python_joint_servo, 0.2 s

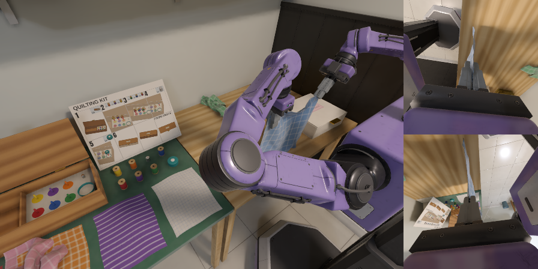R joints 125 64 86 131 -25 -80 1, 336 -78 314, 0 58 -82, -100 0 0, 2. L joints 143 61 69 131 -19 -106 10, 335 165 286, 0 -14 -99, 100 1 0, 6. Torso joints 689. Base. Camera 11 646 717, 63 -39 -67, -54 -84 -2
right.servo_j([2.175, 1.123, 1.506, 2.295, -0.438, -1.392, 0.009])
right.gripper.move(0.002)
left.servo_j([2.492, 1.073, 1.202, 2.281, -0.323, -1.846, 0.172])
left.gripper.move(0.006)
torso.move(0.689)
base.move(0.000, 0.000, 0.000)

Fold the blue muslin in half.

right.gripper.move(0.003)
left.gripper.move(0.004)
